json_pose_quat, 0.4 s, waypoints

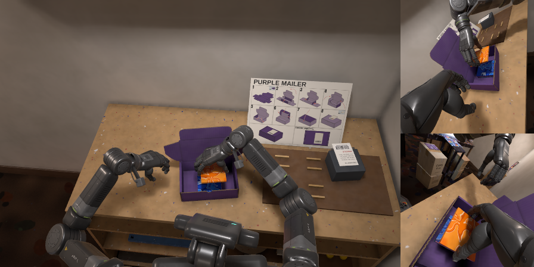R 517 -16 118, 0 3 -100, -4 100 3, 93, tips 15 -11 123, 21 97 125, 4 98 125, -12 95 121, -27 92 108. L 479 184 173, 6 -7 -100, -60 80 -9, 37, tips 15 -21 125, 21 -72 125, 4 -73 125, -12 -73 122, -28 -75 109. Base. Camera -202 -14 1241, 63 3 -77, -1 -100 -5
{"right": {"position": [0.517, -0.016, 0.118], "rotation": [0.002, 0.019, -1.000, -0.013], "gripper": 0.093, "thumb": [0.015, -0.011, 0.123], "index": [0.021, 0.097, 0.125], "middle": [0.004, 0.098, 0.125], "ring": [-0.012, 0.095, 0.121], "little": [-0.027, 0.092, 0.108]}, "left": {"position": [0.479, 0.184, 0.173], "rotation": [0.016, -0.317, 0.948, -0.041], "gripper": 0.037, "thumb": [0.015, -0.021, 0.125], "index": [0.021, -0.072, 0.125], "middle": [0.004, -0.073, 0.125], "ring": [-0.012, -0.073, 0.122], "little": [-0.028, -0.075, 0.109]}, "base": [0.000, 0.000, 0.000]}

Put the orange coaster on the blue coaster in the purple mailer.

{"right": {"position": [0.522, -0.001, 0.061], "gripper": 0.079, "thumb": [0.015, 0.008, 0.127], "index": [0.021, 0.086, 0.127], "middle": [0.004, 0.090, 0.125], "ring": [-0.012, 0.094, 0.121]}, "left": {"position": [0.479, 0.185, 0.172], "rotation": [0.016, -0.312, 0.949, -0.040], "gripper": 0.036, "index": [0.021, -0.073, 0.125], "ring": [-0.013, -0.073, 0.122]}}
